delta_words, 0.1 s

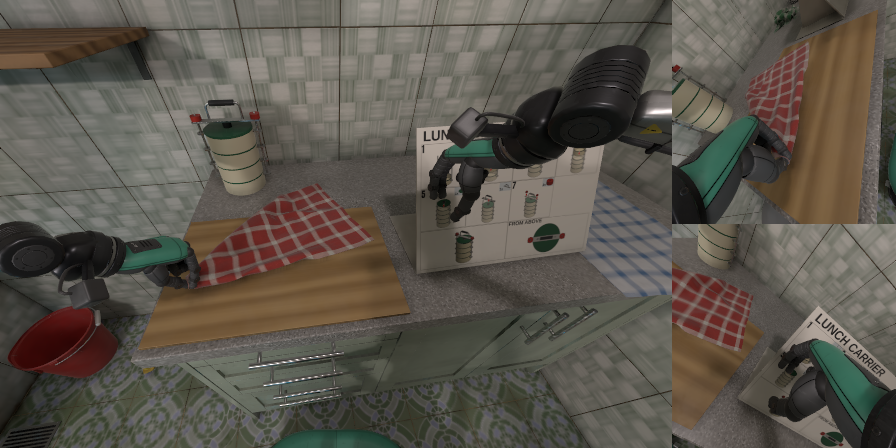R 189 263 326, 0 100 0, -18 0 98, 45, tips 15 17 124, 24 76 125, 6 77 125, -10 40 66, -22 39 60. L -285 412 258, 3 100 -1, -60 1 -80, 0, tips 8 -45 121, 17 -51 124, 7 -46 62, -11 -43 55, -22 -42 51. Base. Head 0 40. Camera 1364, 0 69 72, 100 0 0

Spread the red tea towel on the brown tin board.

R left 3 down 1 close 1t500500500i500500500m500500500r500500500l500500501 L up 3 tipaway 0t508489497i502512495m500500500r500500500l500500501 B500500500
